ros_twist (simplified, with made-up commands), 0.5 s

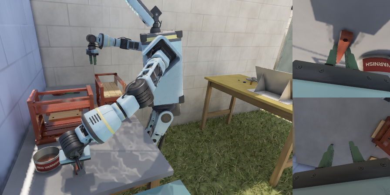R 530 -347 1101, -1 1 -100, -79 61 1, 42. L 382 597 839, 15 -48 -87, 95 31 -1, 21. Base. Camera 122 1202 1402, -5 -93 -37, -100 4 4

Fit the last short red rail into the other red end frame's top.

right_twist: {linear: {x: 0.000, y: 0.000, z: 0.000}, angular: {x: 0.00, y: 0.00, z: 0.00}}
right_gripper: {position: 0.042}
left_twist: {linear: {x: -0.006, y: -0.038, z: 0.201}, angular: {x: 0.00, y: 0.00, z: -0.13}}
left_gripper: {position: 0.000}
cmd_vel: {linear: {x: 0.000, y: 0.000}, angular: {z: 0.000}}
